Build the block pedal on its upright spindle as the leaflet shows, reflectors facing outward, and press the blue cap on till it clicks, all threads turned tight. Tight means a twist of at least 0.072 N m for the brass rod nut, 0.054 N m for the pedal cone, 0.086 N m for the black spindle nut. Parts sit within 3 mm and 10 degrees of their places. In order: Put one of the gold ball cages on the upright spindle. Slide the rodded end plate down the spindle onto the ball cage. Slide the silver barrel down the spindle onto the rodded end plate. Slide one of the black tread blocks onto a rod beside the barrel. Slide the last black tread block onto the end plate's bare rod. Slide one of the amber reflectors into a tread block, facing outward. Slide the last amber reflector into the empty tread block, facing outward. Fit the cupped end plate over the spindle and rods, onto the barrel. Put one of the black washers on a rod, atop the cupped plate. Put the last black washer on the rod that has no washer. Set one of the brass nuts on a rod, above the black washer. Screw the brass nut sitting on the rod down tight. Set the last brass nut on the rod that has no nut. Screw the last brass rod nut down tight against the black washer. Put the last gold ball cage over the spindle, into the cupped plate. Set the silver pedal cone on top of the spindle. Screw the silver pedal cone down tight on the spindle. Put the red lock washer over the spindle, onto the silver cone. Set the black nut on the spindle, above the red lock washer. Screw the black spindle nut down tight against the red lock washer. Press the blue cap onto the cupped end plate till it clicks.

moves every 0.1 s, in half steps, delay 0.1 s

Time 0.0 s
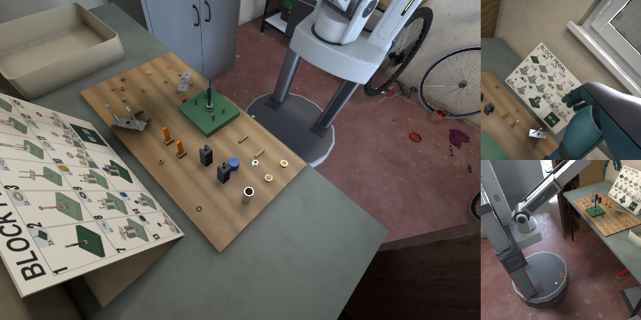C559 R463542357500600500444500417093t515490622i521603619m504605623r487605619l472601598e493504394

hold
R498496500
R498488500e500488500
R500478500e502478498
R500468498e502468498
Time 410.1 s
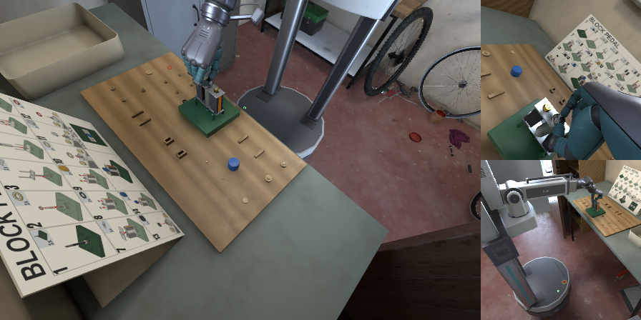C559 R486600364501600501437501422000t517535604i519562605m507533580r492530573l483530564e518546404

R502500498500606502500t501508496m500499496r500499496l501500497
R502500498502616502500t501507497i501493497
R502500498502622502500t500502499i501497499m501500500r500500501l500500501
R502500498502616502500t500499500i500501500m500501503l500500502
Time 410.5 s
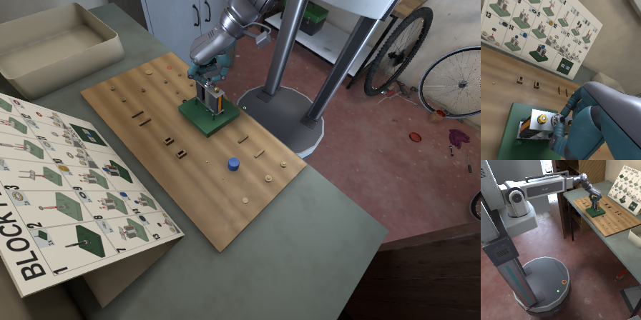C559 R487600364501600500400501491000t517535604i518561604m507532576r492529569l483530560e526546388

R500500498502576502500m500501503r500501502
R498500498502530502500t500499500i500501500
R498500500t500498500i500501500
Rt500497501i500502500
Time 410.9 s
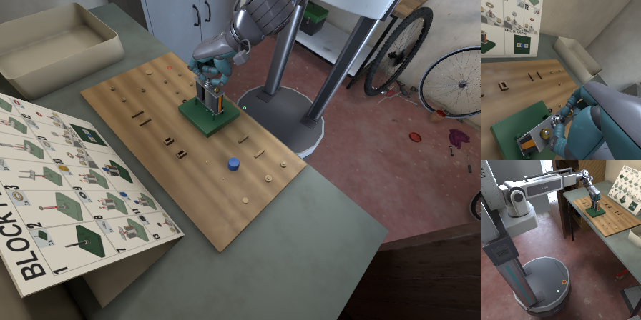C559 R487600364500600500406500535000t517533604i519563605m507533579r492529572l483530562e526547379

R498500500502496498500t500499500i500501500
R498500500502458498500
R496500500500414498500m500501503r500501503l500500503
R496500502500390498500m499502505l500500504
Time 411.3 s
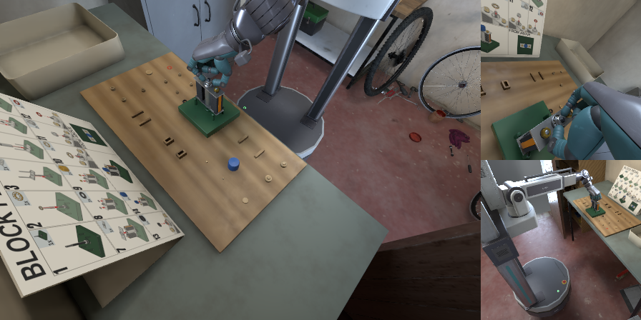C559 R487600363501600501401501516002t517532604i519564605m507533579r492530572l483530562e526546386

R496500500498384500500m499502506l500500504
R496498500498388500500r499501503
R494498500496394500500m500501503l500501503
R492498497496398500500i499499500
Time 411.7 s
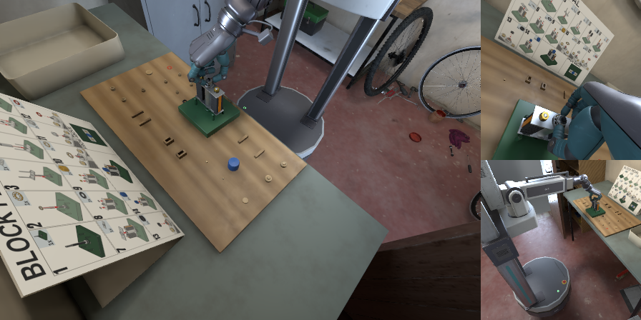C559 R486600364501600503421503439003t517532604i519565605m506535585r491531576l483530566e519546403

R492498497496396500500r500500501
R494498498498392498500t500503500i500497500l499502503
R496500496498388498500t500505500i501495499
R496500494496402498500i500499500
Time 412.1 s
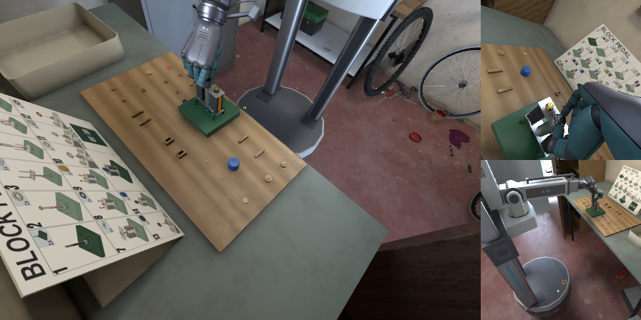C559 R486600363500600503486503401001t517533604i518564605m506536586r491531578l482532569e501546406

R496498496496438498500t500500499i500498499
R498498500498492498500t501502497i501496497m500500499r500500498l501500499
R500500502500558498500t501506496i502493496m500498496r500499496l501499496
R502502504500600498500t501507496i502492495l502499496
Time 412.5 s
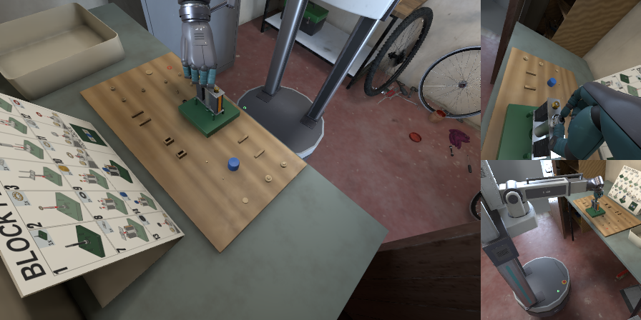C559 R485600363500600501513501401000t517534603i518562604m506536586r491531578l482532569e498546406

R502500504500610500500t501508497i501492496m500498496r500499496l502499496
R502498502500608502500m500498496r500499496l502500496
R502498500500604502500m500499496r500499496l501499496
R502500500500600502500m500499496r500499496l501499496
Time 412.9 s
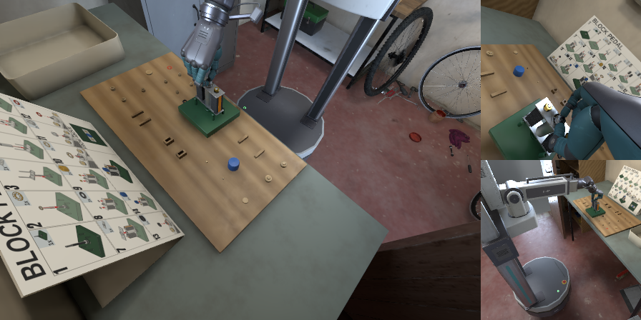C559 R486600364502600502440502420000t517535603i518561604m507533581r491530573l483531564e517546405

R502500498500604502500m500499496r500499496l500499496
R502500498502614504500t501506497i501493497
R502500498502622504500t501503499i501497499m500500499r500500499l500501500
R502500498502622502500t500499500i500501500m500501502r500501502l500500502
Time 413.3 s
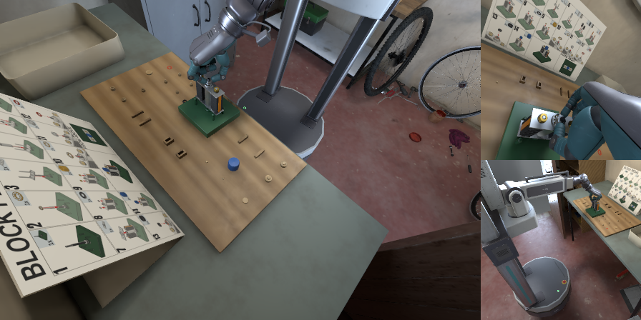C559 R487600364502600500401502487000t517535604i518561604m507532576r492529569l483530559e526546389

R500500498502586502500
R500500498504540502500t500499500l500500502
Rt500499500i499501500
R498500500t500498501i499502500
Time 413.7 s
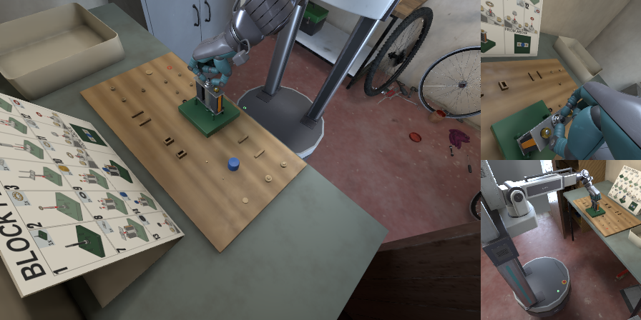C559 R487600364500600500407500536000t517534604i518563604m507533578r492530572l483531561e526547378

R498500500500498500500t500499500i500501500
R496500500500466500500
R496500500500420500500i500499500m500501503r500500502l500500502
R496500502500390500500t500499500m500501504r500501503l500500504
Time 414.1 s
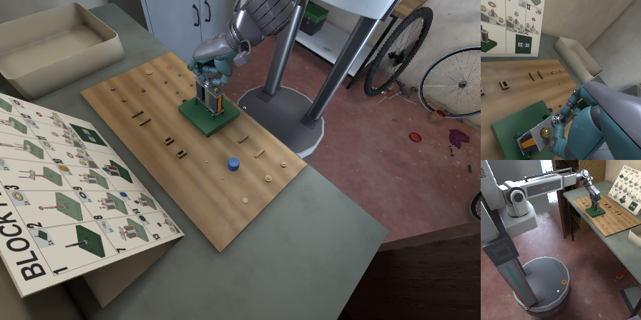C559 R487600363501600501402500519001t517533604i518565604m507533579r492530572l483531562e526546385

R496498502498384500500m500501505r500501503l500500505
R494498500498388500500m500501503r500501503l500500504
R494498498496394500500m500501503r500501503
R494498498496398500500l500501502
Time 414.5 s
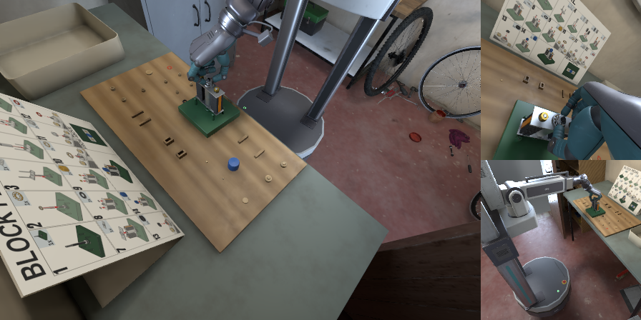C559 R486600363501600502418502442002t517532604i518564605m507534583r492531576l483531566e520546402

R494498498496396500500m500501502r500500501l500501502
R494498498498396500500t500502500i500498500m499502502l499502504
R494500496498390498500t500505500i500496499
R496500496498394498500
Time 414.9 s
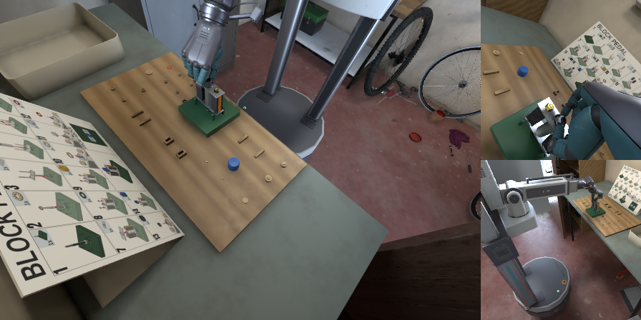C559 R486600363499600502480502402002t517532604i518564605m506536586r492531578l482532569e503546407

R496498496496424498500t500502500i500499500
R498498498498472498500t501501498i501497498r500500499l501500500
R500500500500540498500t501504497i501494497m501498496r500499496l501499496
R500500502500592498500t501507496i502492496l502499496
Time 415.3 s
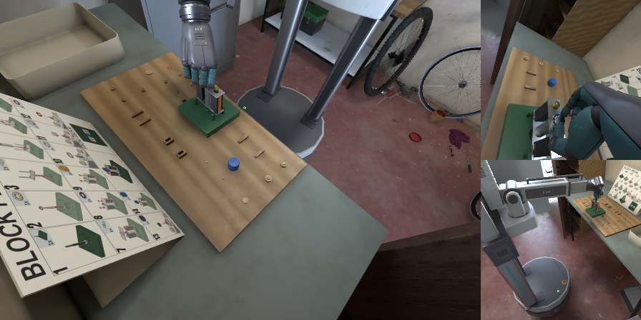C559 R485600363499600501519501402000t518534604i518563604m506536586r492531578l482532570e497546406

R502500504500608500500m501498496r500499496l502499496
R502498502500608500500t500508496i501492496m500498496r500499496l502500496
R502498500498604502500t501508496m500498496r500499496l501499496
R502498500498602502500m500499496r500499496l501499496
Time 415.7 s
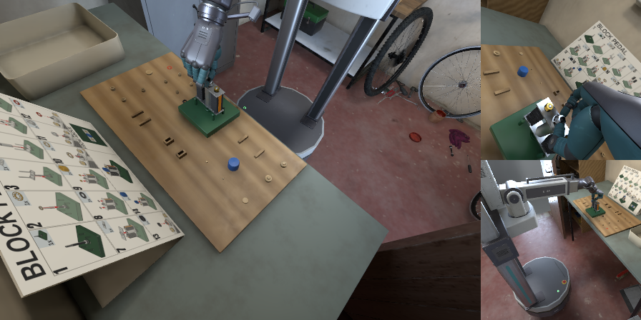C559 R486600363502600501445502416000t517534604i519562604m507534581r492530573l484531564e515546405

R502500500500604502500m500499496r500499496l500499496
R502500500502612502500m500499496r500499496
R502500498502618502500t500504498i501496498m500499499r500500499l500500499
R502498498502622502500t499500500i500500501m500500502r500501502l500500502
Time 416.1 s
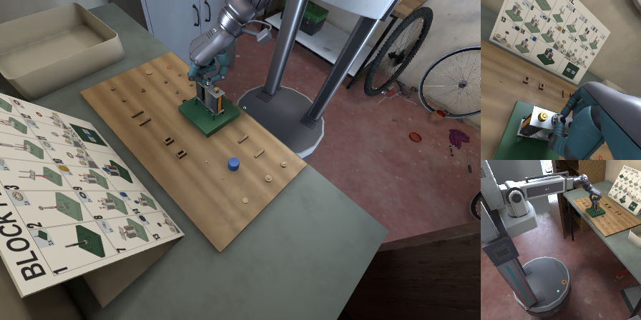C559 R486600364502600500402502480000t518535604i519561604m507532576r492529569l483530560e526546391

R500498498502598502500t500499500i500501500m500501503
R500498498502554502500t500499500i500501500
Rt500498500i500501500
R498500500i500501500
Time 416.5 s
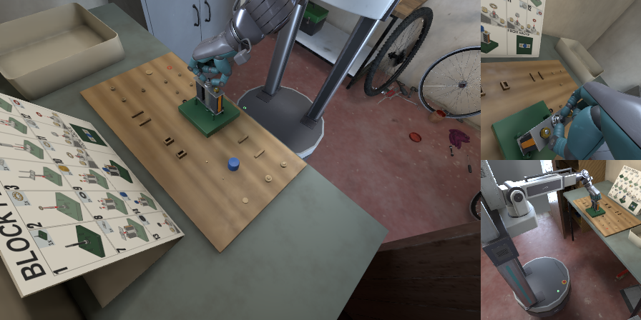C559 R487600364500600499406500535000t518534604i518563604m507533579r492530572l483530562e526546379

R498500500502500500500t500498500i499502500
R498502500502480500500i499501500
R496502500502434498500t500500499
R496500502500398498500t500501500i500499500m500501503r500500503l500501504
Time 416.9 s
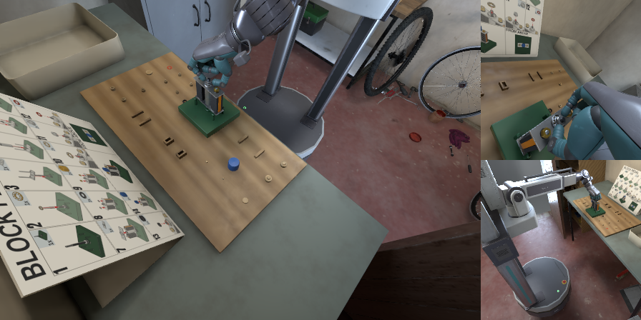C559 R487600363500600501403500524002t518532604i518564604m507533579r492530572l483530562e526547384

R496498502498384500500t500501500m499502504r500501503l499501505
R494498500498388500500t500500501m499503506
R494498498498394500500m500501503r499501503
R494500498496396500500t500499500m500501503l500501502
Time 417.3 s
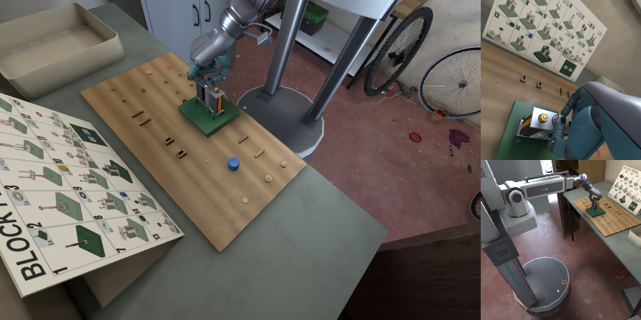C559 R486600364501600503416502446002t518532604i518564605m506535583r492531575l482531566e520546401

R494500498496396500500l500501502
R494500498498394500500t500501500i500499500m500501503r500500502l500501504
R494500496498390498500t500505500i501496500
R494498496498390496500
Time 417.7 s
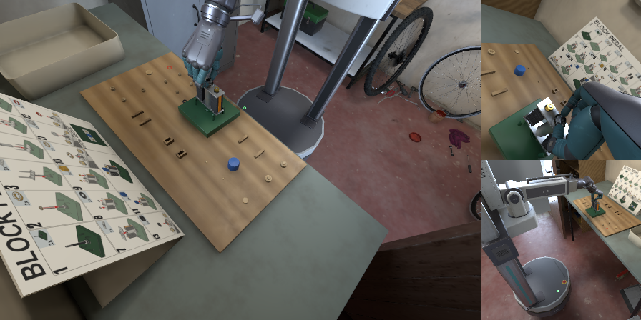C559 R486601363499600503476502403002t518532604i518564605m506536586r491531578l482532569e504546407

R496498496496420498500t500502500i500499500
R498500498496462498500t500501498i500497498m500500499r500500498l501500500
R500502500500526498500t501505496i501494496m500498496r500499496l501500497
R500502502502584498500t501507495i502492495l502499496
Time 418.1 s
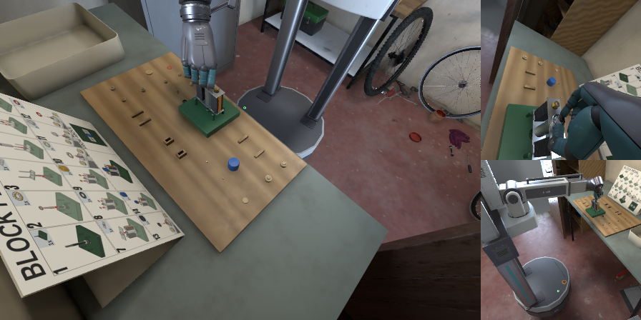C559 R485600363500600501520501402000t518534604i518562605m507536587r491531578l482532570e496547405

R502498504500606500500t501507496i501493496m500498496r500499496
R502498502498608502500t501508497i501492497m500498496r500499496l502499496
R502498500498604502500i501492496m500498496r500499496l501499496
R502498500500602502500m500499496r500499496l501499496
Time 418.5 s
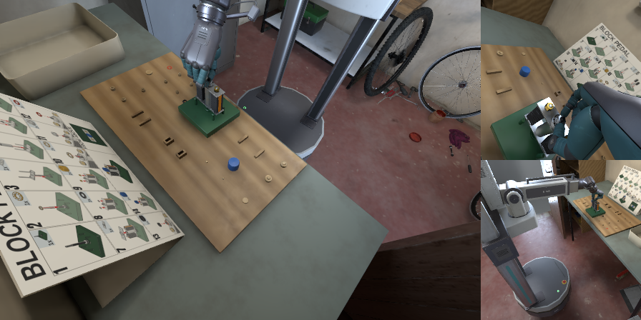C559 R486601363501600501448502415000t518534604i518562604m507533581r492530574l484531565e515546406

R502500500500602502500m500499496r500499496l501499496
R504500500500612502500m500499496r500499496
R502500498502618502500t501505497i501494497m500499498r500500498l500500499
R502500498502622502500t500501499i500498499m500500501r500500501l500500502
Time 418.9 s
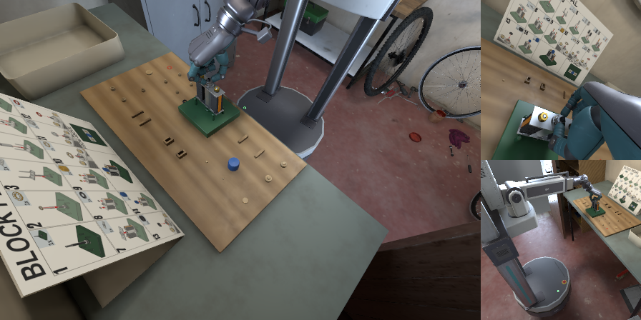C559 R486600364502600500403502475000t517534604i518562605m507532577r492529570l484529560e525546392

R502498498502608504500t500499500i500501500m500501503r500501502
R500498498504564504500t500499500
Rt500498500i500501500
Ri500501500
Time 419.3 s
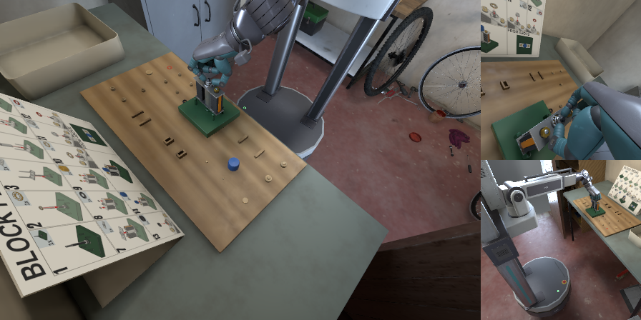C559 R487600364500600501407499536000t518533604i518563605m507533579r492529572l484529562e526547378

Rt500498500i500502500
R498500498500486498500t500499500i500501500
R496500500498444498500i500499500m500501502r500500501l500501502
R496500502498404498500i500499500m500501503r500501503l500500503
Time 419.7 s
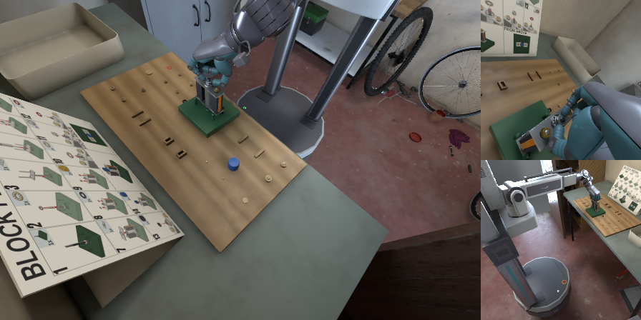C559 R487600363501600501404500527002t518531604i518565605m507533579r492529572l484529562e526546383

R496500502498386500500l499502505
R494500500498384500500m500501503r500501503
R494498500496390500500m500501503r499501503l499501504
R494498500496394500500
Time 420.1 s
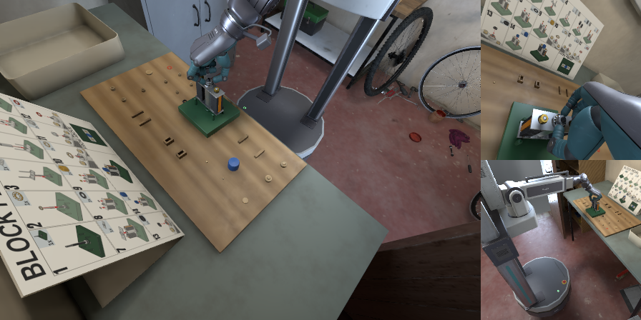C559 R486601363501600502413502450002t518531604i518564605m507534583r492530576l483531567e521546401

R494498498496398500500m499501502l500501502
R494500498496398500500m499502503l500501503
R494500496496394500500t500504500i500496499
R494498496498390500500t500505500l500501502
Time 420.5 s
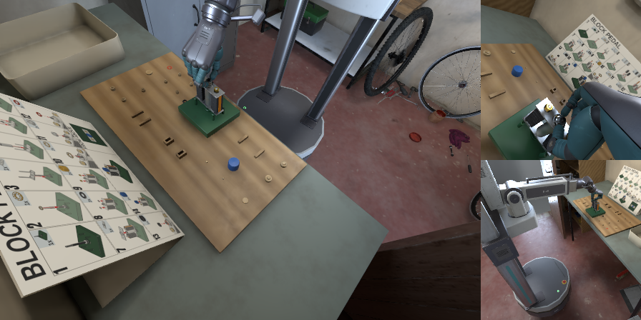C559 R486601363500600501471501404003t518531604i518564605m506535586r491531578l482532569e505546407

R496498496498410498500i500498500
R498498496498446498500t500500499i500498499
R500500500498506498500t500502498i501495498m500499497r501499496l501500498
R500502502500570498500t501506496i502492496m501498496l501499496
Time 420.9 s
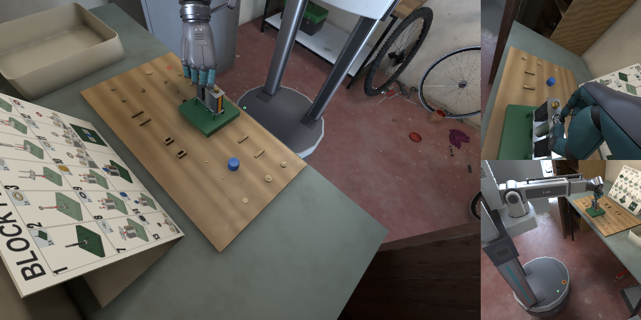C559 R485600362500600500522500402001t518533604i518562605m506536587r491531579l482532570e495547405

R500500504500604498500t501507496m501498496l502499496
R502498504500610500500t501508497i501492496m500498496r500499496l501499496
R502498502500606500500m500498496r500499496l501499496
R502498500500602500500m500499496r500499496l501499496
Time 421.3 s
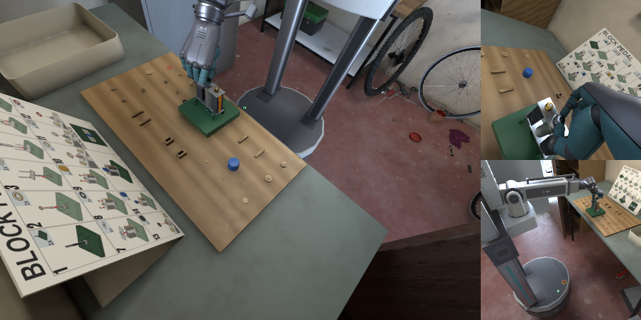C559 R486600363501600501453501412000t517534603i519561604m507534582r492530574l483531565e513546406

R504500500500602502500m500499496r500499496l501500496
R504500500500610502500m500499496r500499496l501500497
R504500498502616502500t501506497i501493497
R502500498502620502500t501502499i501497499m500500501r500500501l500500501
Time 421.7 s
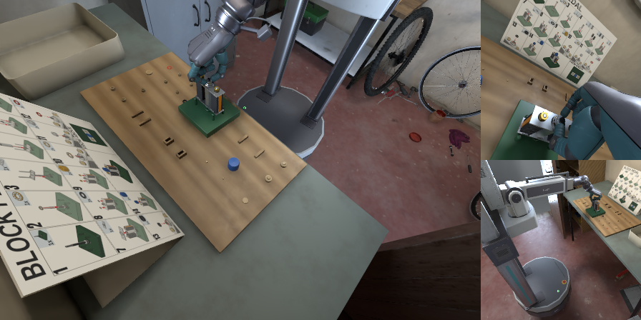C559 R486600364502600499405502470000t517535604i518562605m507532577r492529570l484530560e525546394

R502500498502616502500t500499500i500499500m500501503
R500498498504578502500i500501500l500500502
Rt500499500
R498500498502506500500t500498500i500501500
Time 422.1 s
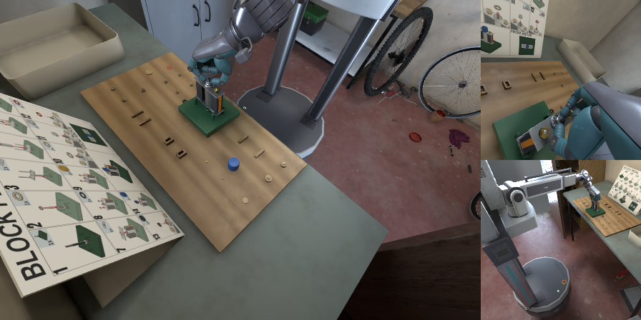C559 R487600364501600500406501535000t517534604i518563605m507533579r492529571l484530561e526546379

Rt500497501i499502500
R498500500500496500500t500498500i499501500
R498500500500458500500t500500499
R496502502500414500500t500501499m500501503r500501502l500500503
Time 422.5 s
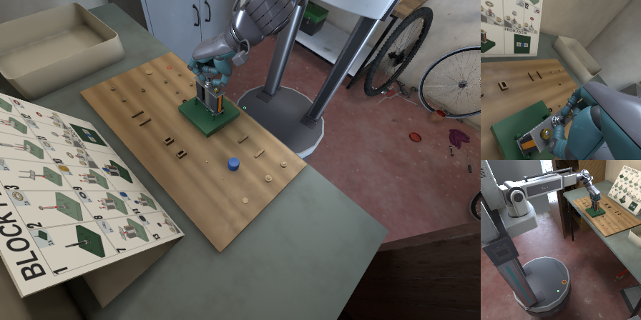C559 R487600363501600500405501531002t517531605i518564605m507533579r492529572l484530562e526546382

R496500502500390500500i500499500r500501503l499500503
R496500500498384502500t501500500m500503505l499502505
R496498500498388502500m500501503r499501503l499502505
R494498500498394500500m499501503r499501503l500501503
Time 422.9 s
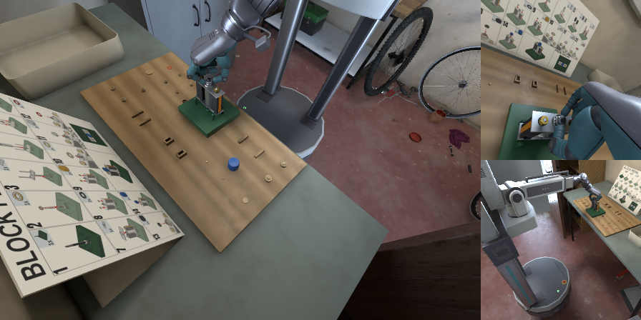C559 R486601363501600501411501455002t517532604i518564605m507535583r492530574l483531565e522546400

R494498498498398500500m499501502l500501502
R494500498496398500500l500500502
R494500498496396498500t500503500i501497499m500501502r500500501l500501503
R494500496498392498500t500505500i501495499
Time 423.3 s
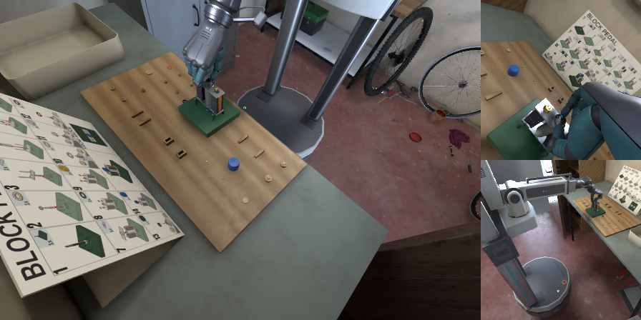C559 R486600363500600501465501406003t518532604i518564605m506536585r491531577l482532568e507546407

R496498494498400498500i500498499
R496498496498432498500t500500499
R498500498498486498500t500502498i500497498m500500499r500500498l500500499
R500500500500552498500t500506496i501493496m500498496r500499496l501499496
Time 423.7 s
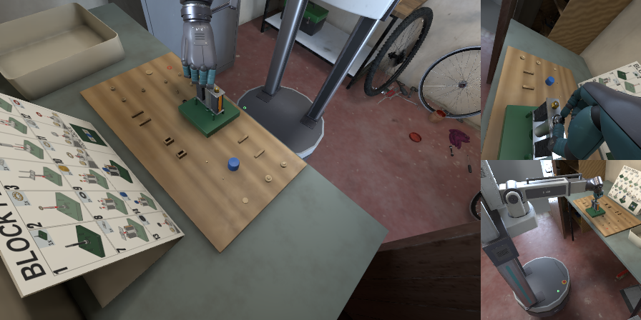C559 R485600362499600500522501403001t518533604i518562605m506536586r491531579l482532570e495547405

R502500504500598498500t501508496i502492496
R502500504498608500500t501507497i501494497m500498496r500499496l502499496
R502500502498608502500t501508497i501493497m500498496r500499496l501499496
R504498500500604502500m500498496r500499496
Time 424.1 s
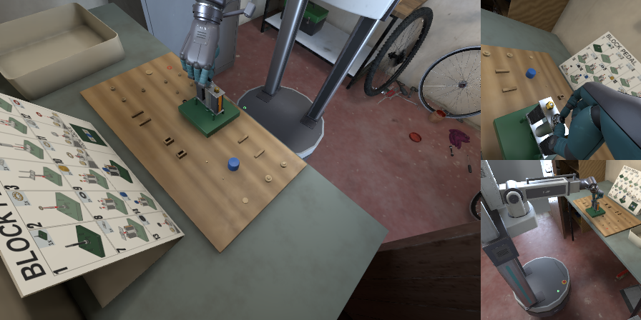C559 R485600363501600501458501409000t518535603i519561604m506534582r491530575l483531565e513546407

R504498498500600502500m500499496r500499496l501499496
R502500498500606502500m500499496r500499496l501500496
R502500498500614502500
R502500498502618502500t501503498i501496498m500499499r500500499l500501500
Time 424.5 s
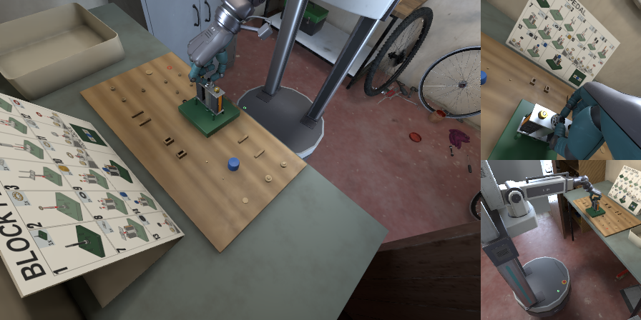C559 R486600364502600500407501464000t517535604i518561604m506532577r491529570l484530560e525546395

R502500496502620500500t500499500i500501500m500500502r500501502l499500502
R500500496502592502500
R498500498504544502500t500499500
Rt500498500i500501500l500500501
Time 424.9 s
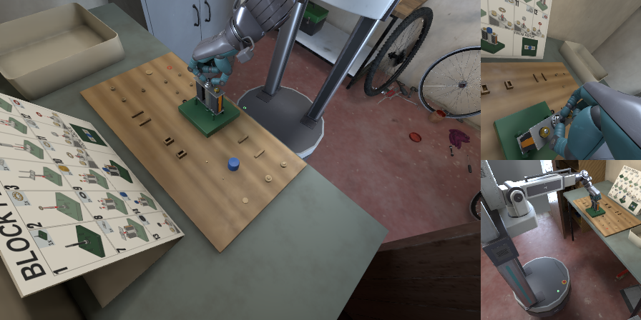C559 R487600363500600499406500535000t517534603i518562604m507532578r491530572l483531561e526547379

R498500500t500498501i500502500
Rt500498500i500501500
R498500500500470498500m500501501r500500501l500500502
R496500500500424498500m500501503r500501503l500501505
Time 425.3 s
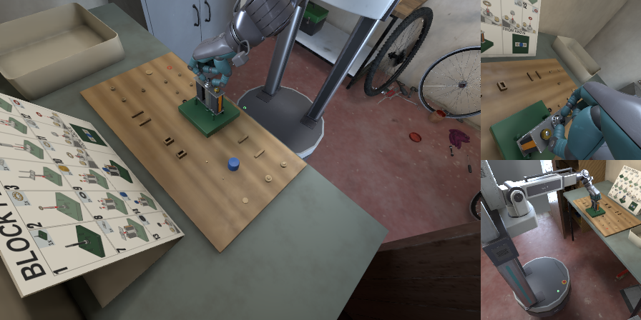C559 R487600363500600500406500534001t517532604i519564604m506532579r491530572l483531562e526546380

R496500502500392500500l500500502
R496500500498384500500m500501503r500501503l500500502
R496498500498388500500m500501503r500501503l500501502
R494498500496394502500m500501503l499501505
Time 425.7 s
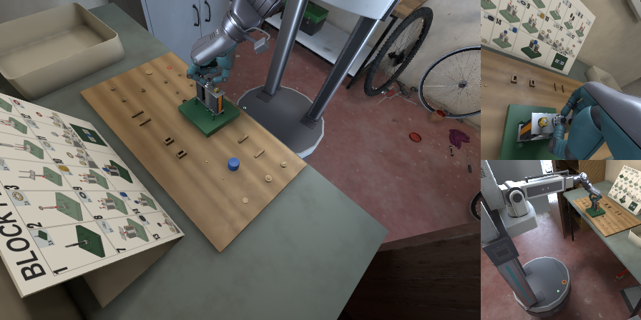C559 R486600363501600502408502461001t517532604i518564605m507533582r491531575l483531565e522546399

R494498500496396500500m500501503
R494498498498398500500t501500500m500501502l500501504
R494498496498396500500t501501500i500499500m500502503
R494500496496392498500t500505500i500496499
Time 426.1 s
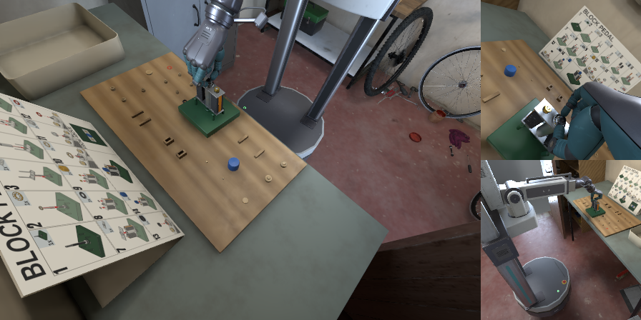C559 R486600363500600502460502408002t517532604i518564605m507534585r491532578l482532569e508546407

R494500496496394498500
R496498496496424498500t500503500i499500500
Rt500501499i500498499m500500499
R500500500500532498500t501505497i501495498m500499496r500499496l501499497
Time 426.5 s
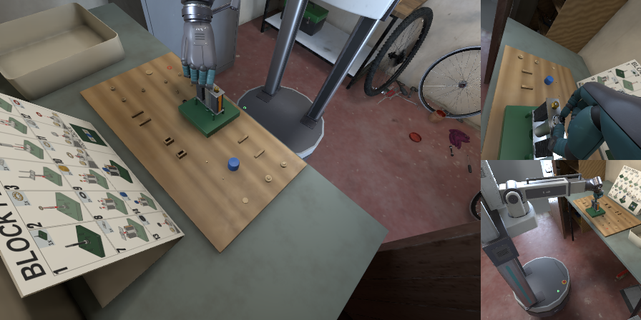C559 R485600362500600500522500402000t517534605i518562604m507536587r492532578l482532570e494547405

R500500502502588498500t501507495i502492496m500498496l501499496
R502500504500608498500i501494497m500498496r500499496
R502500502498610500500t501509496i501493497m500498496r500499496l502499496
R502498500500604502500m500498496r500499496l502500496
